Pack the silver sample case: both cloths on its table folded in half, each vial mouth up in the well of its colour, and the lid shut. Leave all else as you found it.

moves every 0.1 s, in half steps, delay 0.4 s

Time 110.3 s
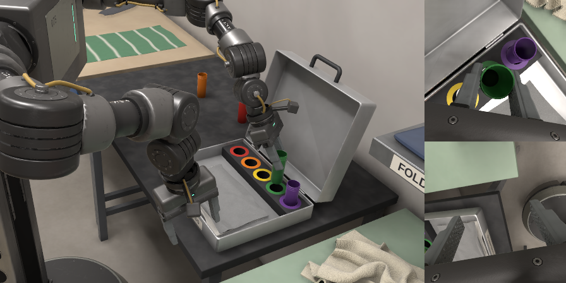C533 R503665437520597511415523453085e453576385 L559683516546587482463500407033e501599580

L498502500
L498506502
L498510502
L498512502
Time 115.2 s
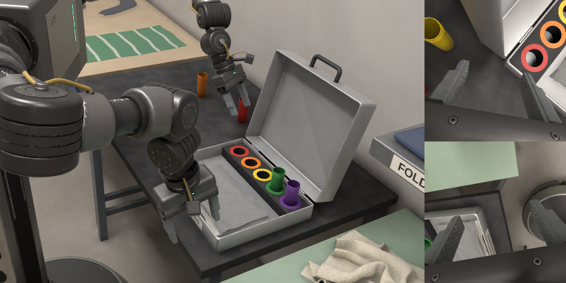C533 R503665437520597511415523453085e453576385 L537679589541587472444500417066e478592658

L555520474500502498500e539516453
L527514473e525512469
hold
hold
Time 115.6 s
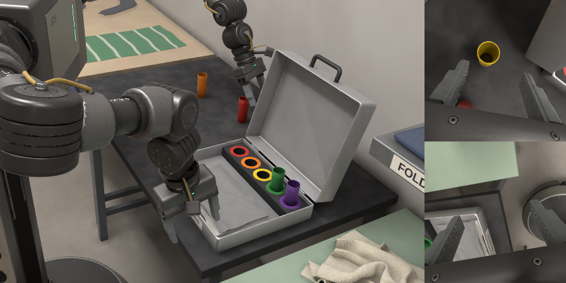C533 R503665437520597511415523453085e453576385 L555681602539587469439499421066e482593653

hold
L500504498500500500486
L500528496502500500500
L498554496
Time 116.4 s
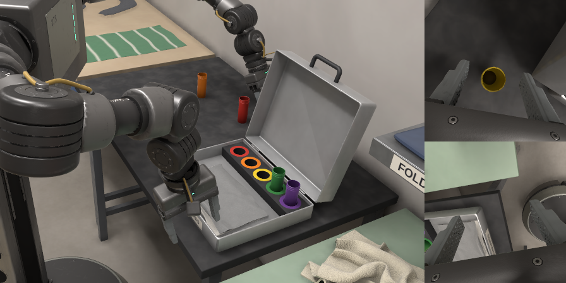C533 R503665437520597511415523453085e453576385 L560686598540587469438500421052e485598648

L500500500500498500460
L500498500500500500463
hold
L500500500
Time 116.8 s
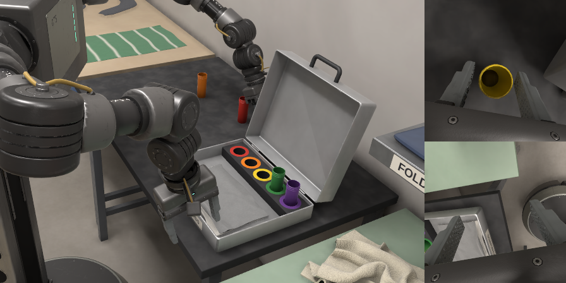C533 R503665437520597511415523453085e453576385 L560696598539587469439500421045e486603646

hold
hold
hold
L498494502
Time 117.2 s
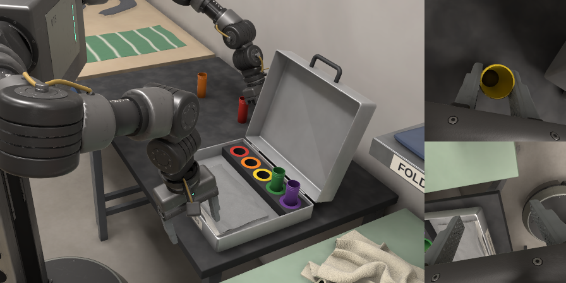C533 R503665437520597511415523453085e453576385 L560696598540587470439500421032e486603646

L490466516
L479434529
L457410525500498500500
L434410508500496500500
L413434471500494502500e467450537
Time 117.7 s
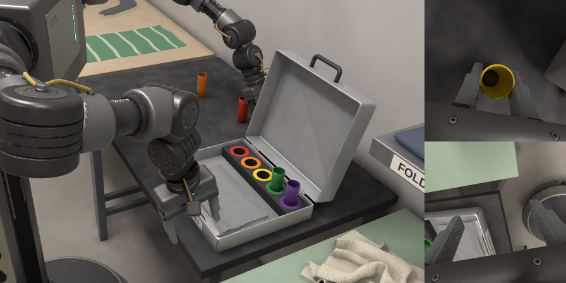C533 R503665437520597511415523453085e453576385 L559694599540587470439500421032e485602648

L404464433500492502500
L411488401500490502500
L428496382500488502500
L458498371500488502500
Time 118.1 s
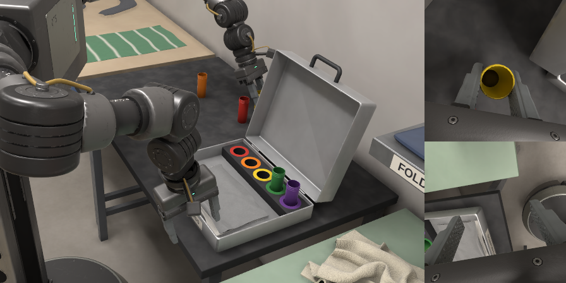C533 R503665437520597511415523452085e453576385 L547678600541586471441501419032e477591658

L486500364500488500500e580492384
L516502361500488500500
L540502367500488500500
L554502370500490500500
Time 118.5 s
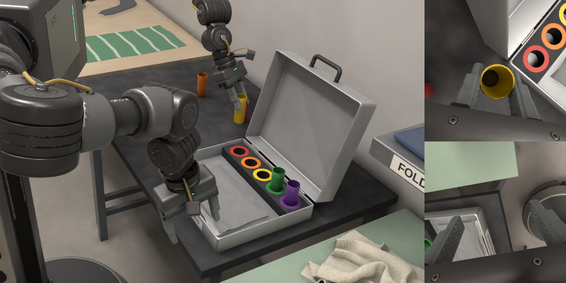C533 R503665437520597511415523453085e453576385 L533676579542587474448500415032e484589650

L562502376500490500500
L561506386500490498500
L555516398500492498500
L538532429
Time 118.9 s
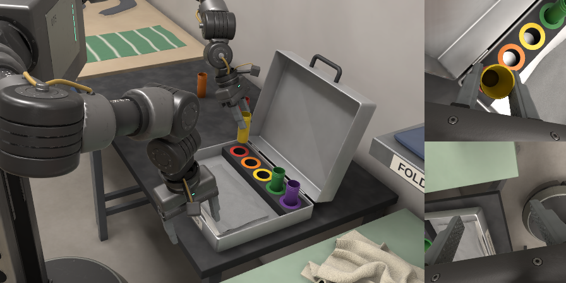C533 R503665437520597511415523453085e453576385 L540677552544587478454500411032e498589623

L521540463500498498500e503528450
L510532490
hold
L500502504
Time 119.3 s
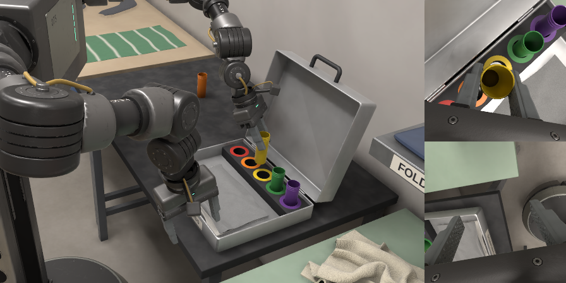C533 R503665437520597511415523453085e453576385 L550680532545587480459500409032e502594600

hold
hold
L500502500
L498504500
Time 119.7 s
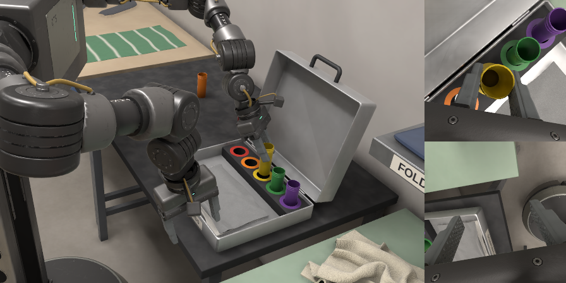C533 R503665437520597511415523452085e453576385 L551684531546587480460501409032e502596597

L498506502
L498508502
L500510500
L500512500
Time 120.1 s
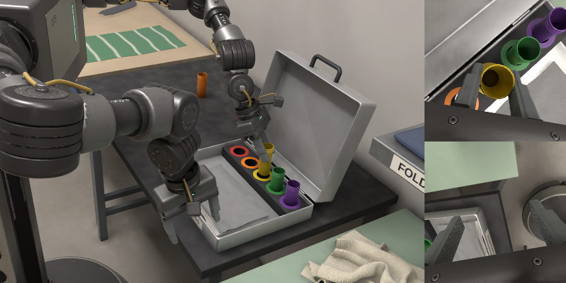C533 R503665437520597511415523453085e453576385 L551684530546587480460501409032e502597597

L500512500
L500512500
L498512500
L498514500
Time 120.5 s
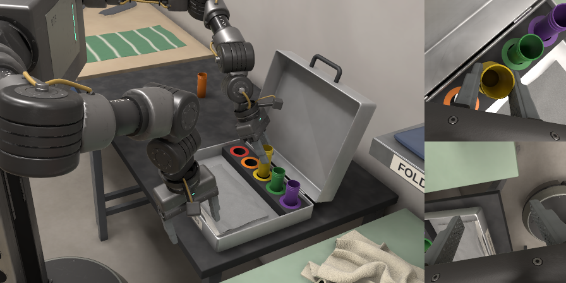C533 R503665437520597511415523453085e453576385 L551686531546587480460501409032e502598597

L498514500
L500512500
L500512500
L500512500
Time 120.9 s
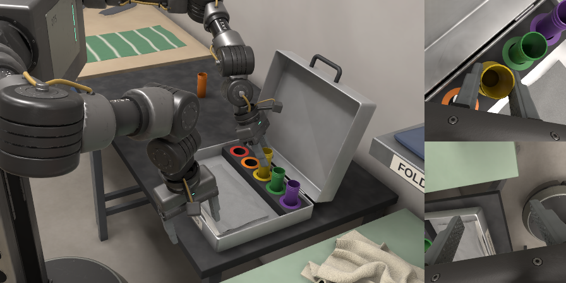C533 R503665437520597511415523453085e453576385 L551688531546587480460501409032e502599597

L500512500
L500512502
L500512502
L500508500
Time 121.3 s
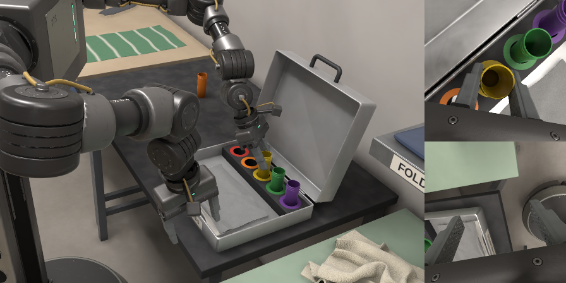C533 R503665437520597511415523453085e453576385 L551691531546587480460501409032e502602597

hold
hold
hold
L498500500500500500514
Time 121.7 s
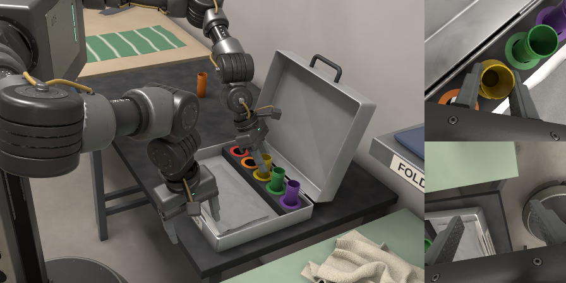C533 R503665437520597511415523453085e453576385 L551694531546587480460501409032e502603596

hold
hold
hold
hold
hold
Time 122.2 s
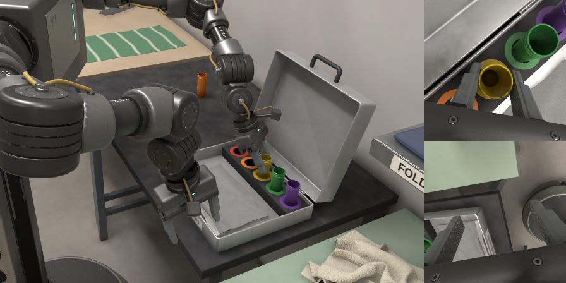C533 R503665437520597511415523453085e453576385 L551694531546587480460501409046e502603596

L498488502
L492458506
L483430521
L466426553500498500500
L451442586e491448592
L441468610500498502500e479462611
L440486622500498502520e472476619
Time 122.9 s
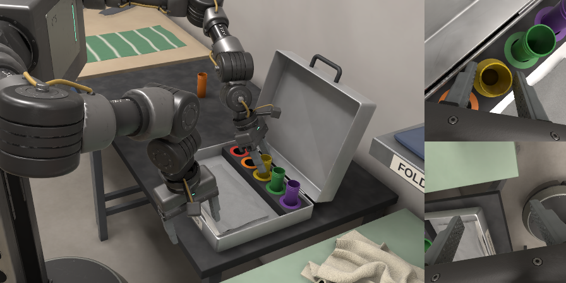C533 R503665437520597511415523453085e453576385 L550689531546587480459501409046e502598599

L440498626500498502500e462488623
L442498626500496500500
L444500628
L448500628
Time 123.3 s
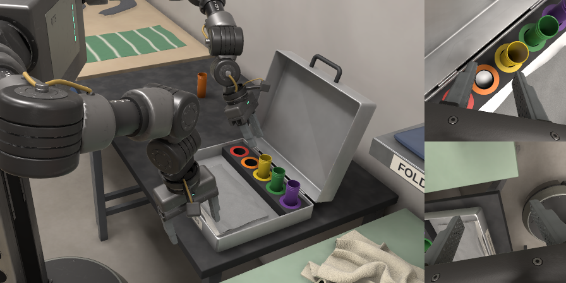C533 R503665437520597511415523453085e453576385 L540679548546587481461501408046e499591620

L450500630500498502500
L454500629e410500619
L458500629500496502500
L460502629
